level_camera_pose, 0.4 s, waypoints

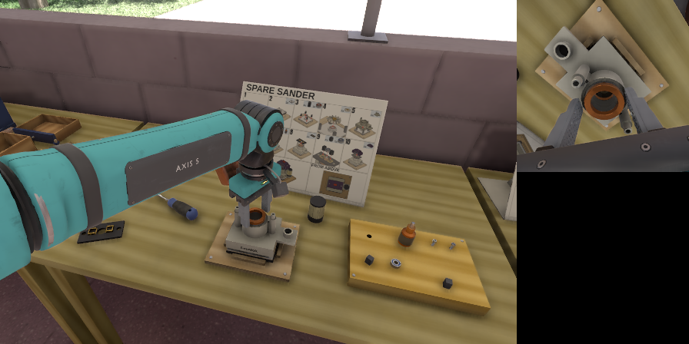R 0 487 487, 0 100 0, -70 0 -71, 56. Camera 1434, 1 60 80, 100 -1 0
R500622372500600500430500429056

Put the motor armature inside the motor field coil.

R505612372500600500430500429056
